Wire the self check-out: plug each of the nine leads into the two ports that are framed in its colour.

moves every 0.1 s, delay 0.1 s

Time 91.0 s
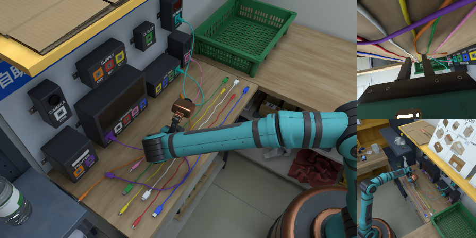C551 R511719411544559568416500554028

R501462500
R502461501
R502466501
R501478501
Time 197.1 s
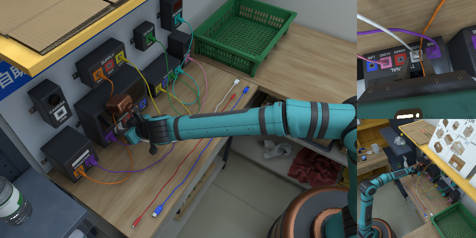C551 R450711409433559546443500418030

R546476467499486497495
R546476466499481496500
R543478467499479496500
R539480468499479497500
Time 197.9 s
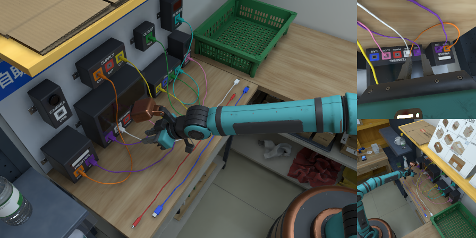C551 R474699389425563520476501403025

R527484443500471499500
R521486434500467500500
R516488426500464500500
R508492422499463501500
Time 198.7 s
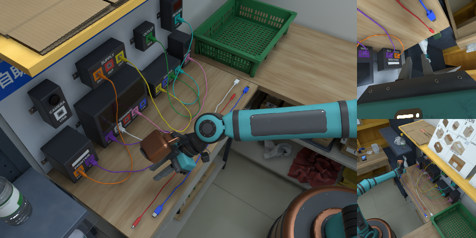C551 R482693349429563469542503409025

R489511428497462502500
R480527442496465502500
R471541460495469500500
R469546481496478500500
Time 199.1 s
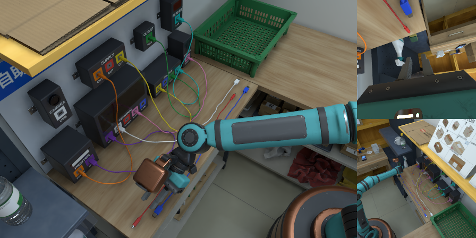C551 R478697328445561443573502432025

R472541497
R482529505
R490517506
hold
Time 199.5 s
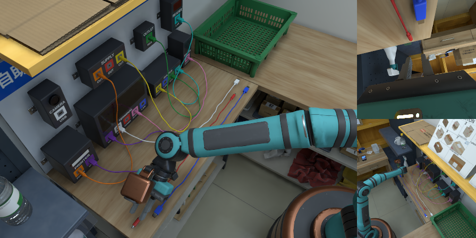C551 R470710326454559434582500443025

R498503502
hold
hold
hold
hold
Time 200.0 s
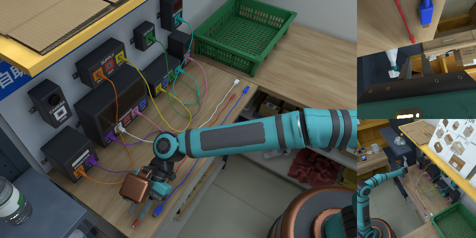C551 R469712326454559433583500443025

hold
hold
R501498501
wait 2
R502512501499500500500
R502524501
R502532501
R501531500
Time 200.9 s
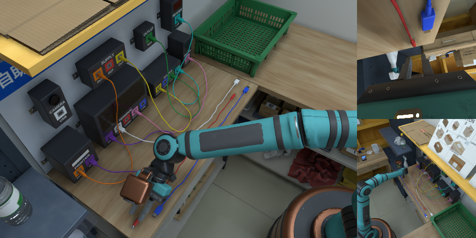C551 R469716326454559433583500444025

R501522500
R501514500
R501508500
R501504501500500500475
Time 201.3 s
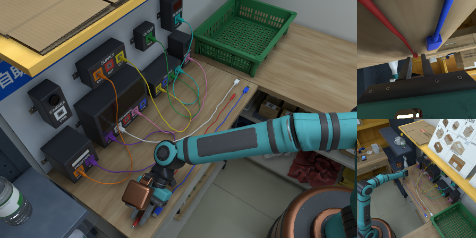C551 R469723326454558433582500443025

hold
hold
hold
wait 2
R501482500
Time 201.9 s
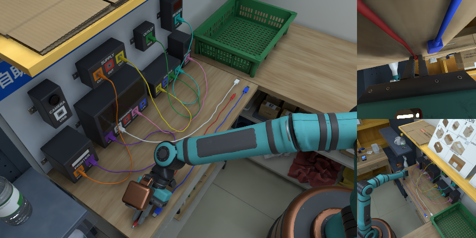C551 R469724326454558433582500443011

R501465502501502500500
R502445509502509500500
R503435518504518501500
R504438533505527501500
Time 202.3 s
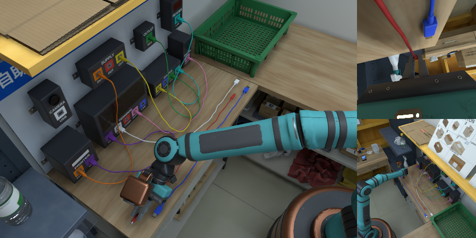C551 R469714328452559435580500440011

R505448546505533500500
R508464558504537499500
R510477565502538498500
R512488570501538498500
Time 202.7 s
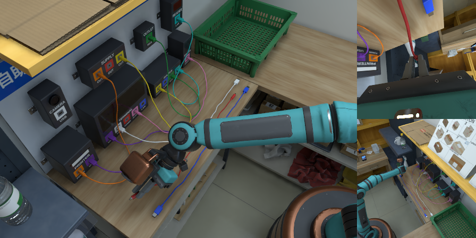C551 R470699341435563457557503418011

R513494572501538498500
R513498572501538499500
R514499571501538499500
R513500568500536501500
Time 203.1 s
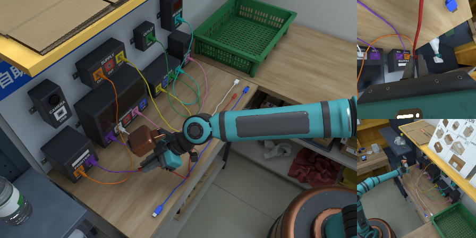C551 R474698362425564485521502402011

R513500563500534501500
R510501557500530502500
R507501553501528502500
R504501550501526503500
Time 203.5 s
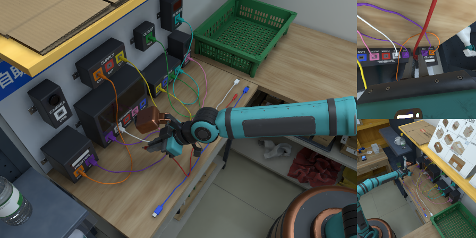C551 R477698379424564509489501401011

R501503549501525503500
R496504548501525504500
R490506549501524504500
R478510553501522504500
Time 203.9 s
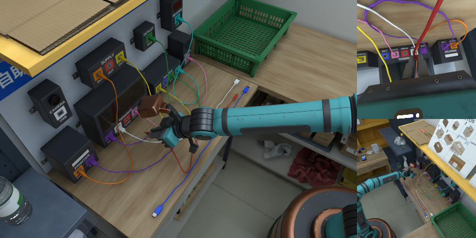C551 R477699395428562532460501408011

R467513555501518503500
R462516549
R464514538
R474509524501502501500
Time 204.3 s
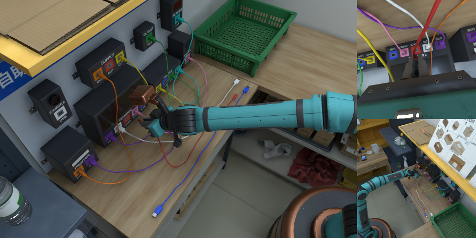C551 R468703411433560544445500417011

R483504514
R491501507
hold
hold
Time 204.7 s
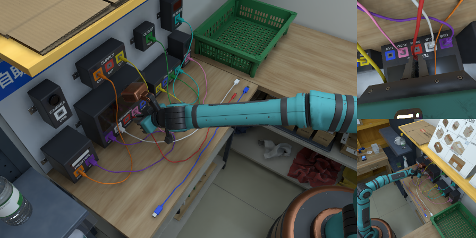C551 R462705416433559545444500417011

hold
hold
hold
R498509502
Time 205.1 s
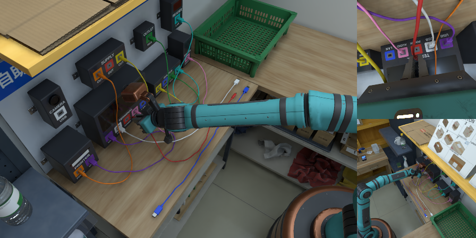C551 R462705416433559545444500417011

R494519505
R492525506
R492524506
R493516505
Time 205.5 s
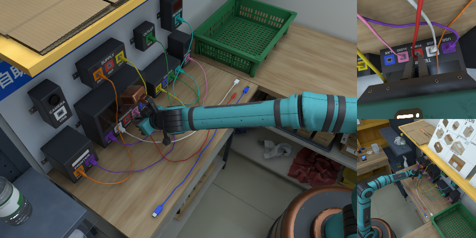C551 R460711417433559545444500417011

R493509506
R493503506
R494500505
R495499504
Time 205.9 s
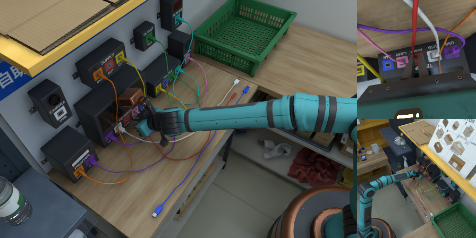C551 R457714419433559545444500417011

R496498503
R497498503
R497498503
hold
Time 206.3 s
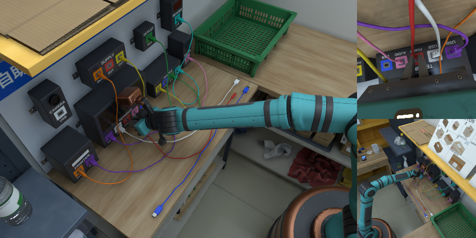C551 R456714420433559545444500417011

hold
hold
R500499501
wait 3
R498499502
R497499503
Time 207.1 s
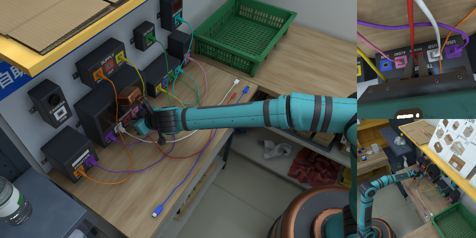C551 R456714420433559545444500417011

R495499504
R494499505
R493499506
R493499506
